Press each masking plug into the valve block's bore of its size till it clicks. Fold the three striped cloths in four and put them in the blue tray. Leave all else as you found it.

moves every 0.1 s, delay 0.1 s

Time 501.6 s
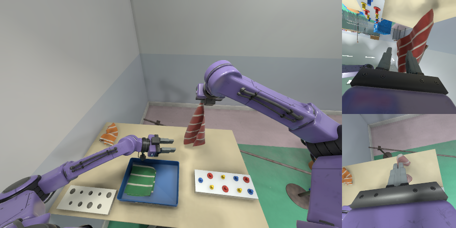C544 R537579355505579562600500491002e605563287 L503631327592534517481500598039e383609271 E503544

hold
hold
hold
hold
hold
hold
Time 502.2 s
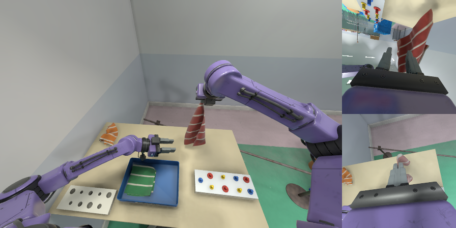C544 R537579355505579562600500491002e605563287 L503631327592534517481500598039e383609271 E503544

hold
hold
hold
hold
hold
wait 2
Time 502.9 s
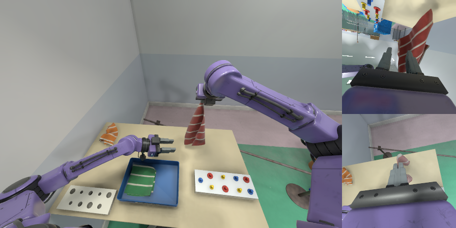C544 R537579355505579562600500491002e605563287 L503631327592534517481500598039e383609271 E503544

hold
hold
hold
hold
hold
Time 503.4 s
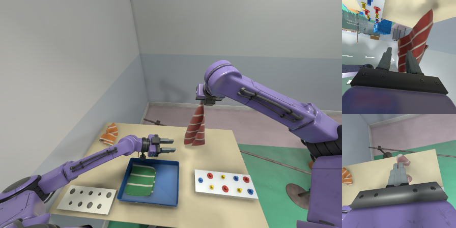C544 R537579355505579562600500491002e605563287 L503631327592534517481500598039e383609271 E503544

hold
hold
hold
hold
hold
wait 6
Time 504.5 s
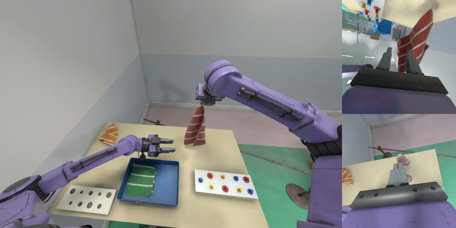C544 R537579355505579562600500491002e605563287 L503631327592534517481500598039e383609271 E503544

hold
hold
hold
hold
hold
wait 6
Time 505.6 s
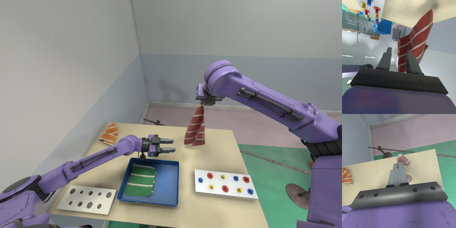C544 R537579355505579562600500491002e605563287 L503631327592534517481500598039e383609271 E503544

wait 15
L503499500
L508499500500499499500e504506502
L513500500500498499500e507507505
L518500501500497499497e510508508
L522501502501496499500e513508511
L526501503501495499500e517512512
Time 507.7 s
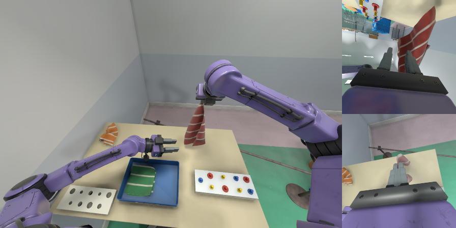C544 R537579355506579562600500491002e605563287 L508630328592533520479500598036e385611272 E503544

L528501504501495499500e520514512
L529501505500495499500e523518510
L528502506500495499500
L528504506500495499497
L527505507
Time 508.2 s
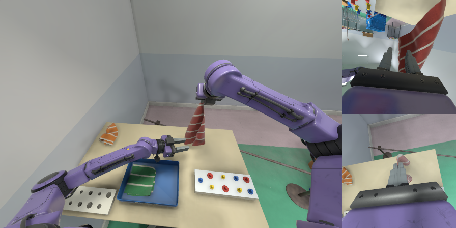C544 R537578355506579562600500491002e605563287 L521631330591531527471500596036e395618278 E503544

L526507508
L523508507
L520507506
L515505504
L511503503
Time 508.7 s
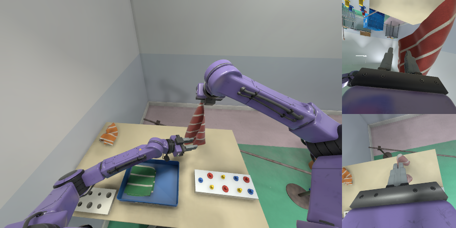C544 R537578355506579562600500491002e605563287 L532634333591531529470500595033e406624281 E503544

L506502502
hold
hold
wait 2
L500500500500500500483
L501500500500500500467
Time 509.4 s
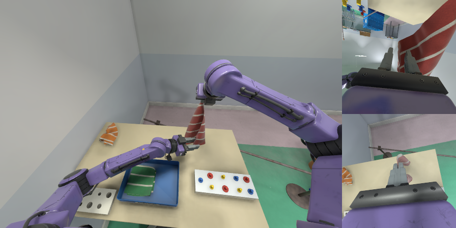C544 R537578355505579562600500491002e605563287 L534635334591531529470500595033e409625282 E503544

hold
L501500500
hold
hold
L500500500
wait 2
R502500498499502500500 L497499500500500501500e499500498
R505500496499505500500 L493498500499501502500e496497500
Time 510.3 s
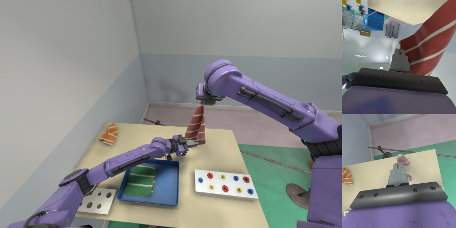C544 R537578355505579562600500491002e605563287 L535635334591531529470500595002e409625282 E503544

R509499494498508500500 L489496501499501504500
R512499493498511500500 L485495501498502506500
R515499491498515500500e502490496 L481493502498502507500
R517500490498518500500e501488496 L478492502497503508500
R517500489497519501500 L477490502498503509500
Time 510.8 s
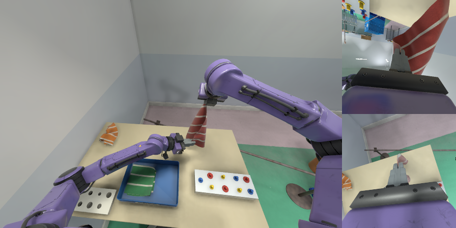C544 R541578353513580558597500477002e606560286 L529634334589537527471500596002e405621284 E503544

R516500489497519501500 L477488501497504510500
R514500490497519501500 L478487501497504511500
R513501490497519501500 L478485501497505513500
R511503491497519502500 L478484502497505514500e493476511
R510504490497519502500 L477483502497505514500
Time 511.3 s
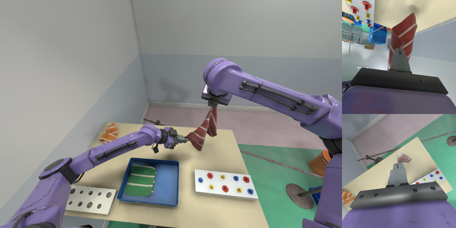C544 R548579348528583549587500450002e605552284 L519628335583552520477500597002e398610288 E503544

R509505490497519502500 L478482501497505514500
R509506490497520502500e494487498 L479481501497505514500
R508507490497520502500 L481481501497505514500
R508508490497519503500 L484481501497506515500
R509510490498519503500 L485480500498506516500
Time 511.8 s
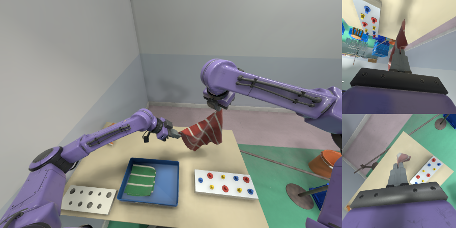C544 R552581343538586535567500426002e603546283 L509620336570570512484500599002e397599293 E503544

R509512490498519503500 L486478500498506517500e513472517
R509515489498519502500 L486477500499506518500
R508518489498519503500 L488477500499506519500
R507520489498519503500 L489481500499506519500
R506521488499519503500e501501500 L491486499499506519500
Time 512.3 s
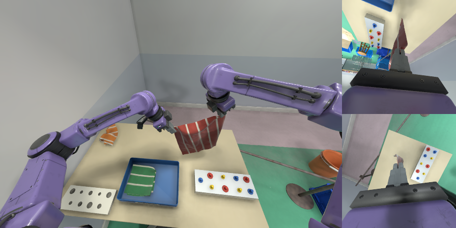C544 R556587339542588520543500410002e602542281 L503610336550586504493499600002e401585300 E503544

R505521488499519503500 L493493499499506518500
R503521488499519503500 L494497499500505518500
R502522488499519504500 L495500499500505518500e524480510
R501522489500518504500 L496501498501505518500
R501521490500516504500 L498501498501505517500
